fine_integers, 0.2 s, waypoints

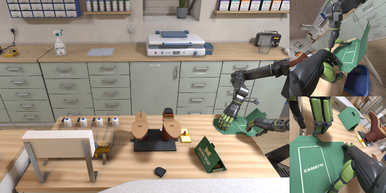R 445 -14 -3, 2 1 -100, 71 71 2, 96, tips 15 -36 106, 21 130 107, 4 130 109, -13 130 105, -31 125 83. L 363 105 37, 21 -25 -94, -59 73 -33, 32, tips 15 -23 125, 21 -71 125, 4 -71 125, -13 -71 122, -27 -73 109. Base. Camera 1008 1003 789, -2 -87 -49, -100 2 0
44468,-1366,-328,11980,28916,223,9600,1497,-3633,10636,2108,12985,10674,415,13013,10852,-1268,13047,10475,-3081,12478,8344,36285,10451,3745,-9985,28189,-4753,3232,1489,-2344,12452,2076,-7063,12547,410,-7089,12520,-1262,-7054,12157,-2744,-7306,10893,0,0,0

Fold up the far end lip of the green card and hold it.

44176,-1391,-636,12008,28939,210,9600,1701,-3584,10696,2101,12985,10740,499,12964,10935,-1262,13063,10464,-3057,12462,8413,36194,10423,3669,-10007,28218,-4714,3220,1505,-2338,12450,2063,-7126,12490,412,-7074,12514,-1262,-7120,12133,-2753,-7306,10871,-2,5,0
